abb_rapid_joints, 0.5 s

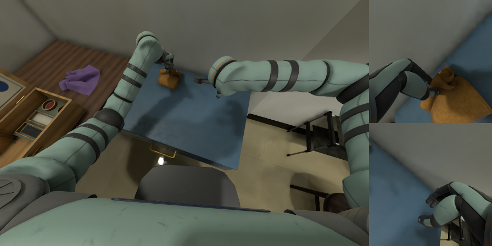R joints 83 48 -73 121 95 -130 161, 483 -115 882, 0 0 -100, 89 -46 0, 29, tips 13 19 105, 18 60 105, 3 60 105. L joints 54 17 -15 81 51 -96 41, 644 115 833, -1 1 -100, -96 29 1, 3, tips 11 -29 105, 14 -45 105, 3 -45 105. Torso joints 192. Base. Head 4 55. Camera 161 4 1287, 40 4 -91, 6 -100 -1
T_ROB_R: MoveAbsJ [83.4,48.2,-73.3,121.0,95.0,-130.3,161.4], vmax, fine, tool0;
T_ROB_R: g_MoveTo 29.1;
T_ROB_R: Set_thumb [12.5,18.6,104.7];
T_ROB_R: Set_index [17.9,60.2,105.2];
T_ROB_R: Set_middle [3.2,60.3,105.4];
T_ROB_L: MoveAbsJ [54.5,17.3,-15.3,80.6,51.2,-95.7,40.6], vmax, fine, tool0;
T_ROB_L: g_MoveTo 3.0;
T_ROB_L: Set_thumb [10.9,-29.0,105.0];
T_ROB_L: Set_index [13.9,-44.5,105.5];
T_ROB_L: Set_middle [3.5,-44.8,105.0];
Set_torso [192.0];
Set_base [0.0,0.0,0.0];
Set_head [3.8,55.0];

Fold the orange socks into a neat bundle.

T_ROB_R: MoveAbsJ [83.3,48.2,-73.3,121.0,94.9,-130.2,161.4], vmax, fine, tool0;
T_ROB_R: g_MoveTo 29.3;
T_ROB_R: Set_thumb [12.6,18.3,104.7];
T_ROB_R: Set_index [17.9,59.6,105.2];
T_ROB_R: Set_middle [3.3,59.7,105.4];
T_ROB_L: MoveAbsJ [56.4,16.5,-16.2,74.5,48.5,-89.6,38.2], vmax, fine, tool0;
T_ROB_L: g_MoveTo 7.6;
T_ROB_L: Set_thumb [12.9,-28.5,104.5];
T_ROB_L: Set_index [17.7,-51.4,105.3];
T_ROB_L: Set_middle [3.4,-51.4,105.3];
Set_base [-0.1,0.2,0.0];
